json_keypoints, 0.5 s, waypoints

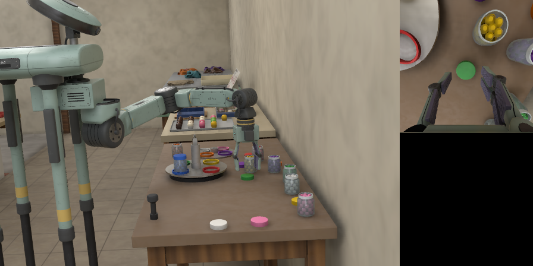R 721 78 52, 0 0 -100, 98 21 0, 62. Base. Camera 599 -1694 539, -2 98 -20, 100 1 -5
{"arm": {"points": [721.2, 78.1, 172.0, 681.1, 69.5, 51.9, 761.8, 86.8, 52.1]}, "base": [0.0, 0.0, 0.000]}

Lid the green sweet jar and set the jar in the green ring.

{"arm": {"points": [720.7, 79.3, 141.3, 680.7, 71.1, 21.2, 761.3, 88.2, 21.5]}}
